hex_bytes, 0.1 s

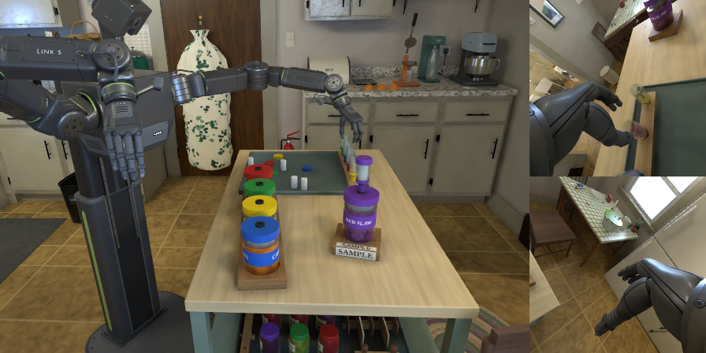R -248 261 688, 0 100 0, 32 0 -95, 81, tips 13 -10 103, 18 89 104, 3 90 105, -11 90 102, -24 88 86. L 296 433 1349, 0 100 0, -61 0 79, 47, tips 12 -9 104, 20 -69 105, 5 -69 105, -9 -34 56, -18 -33 50. Base. Camera 1447, -1 39 92, 100 2 0

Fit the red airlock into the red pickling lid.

8008008008008008000008008008008008008008008008008008008008008008007F87FE83B8018007F16A6800800800800800800800800800800800800800800800800800800
